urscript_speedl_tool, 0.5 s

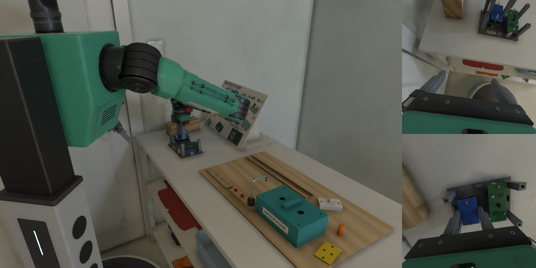R -115 543 1251, 0 100 -1, 45 -1 -89, 43. L -379 514 1191, 46 85 24, 46 0 -89, 110. Base. Camera 610, -1 40 92, 100 3 0

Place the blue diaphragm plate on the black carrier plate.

speedl(in_tool([0.001, 0.000, 0.019, 0.00, 0.00, 0.00]), a=5) # right
rq_move(174) # right
speedl(in_tool([0.000, 0.000, 0.000, 0.00, 0.00, 0.00]), a=5) # left
rq_move(0) # left
set_base([0.000, 0.000, 0.000])
